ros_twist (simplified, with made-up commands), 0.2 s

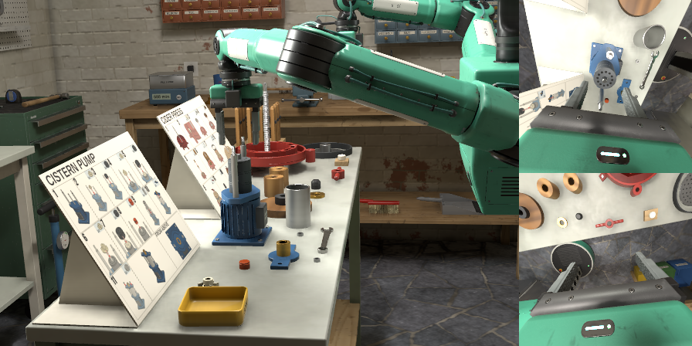R 432 -548 320, 0 0 -100, 0 -100 0, 110. L 639 25 234, 0 1 -100, -100 0 0, 66. Base. Camera 294 1576 521, 19 -96 -23, -98 -18 -4

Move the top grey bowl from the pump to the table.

right_twist: {linear: {x: 0.001, y: 0.005, z: 0.002}, angular: {x: 0.00, y: 0.00, z: 0.00}}
right_gripper: {position: 0.110}
left_twist: {linear: {x: 0.010, y: -0.023, z: -0.137}, angular: {x: -0.01, y: 0.02, z: 0.02}}
left_gripper: {position: 0.066}
cmd_vel: {linear: {x: 0.000, y: 0.000}, angular: {z: 0.00}}
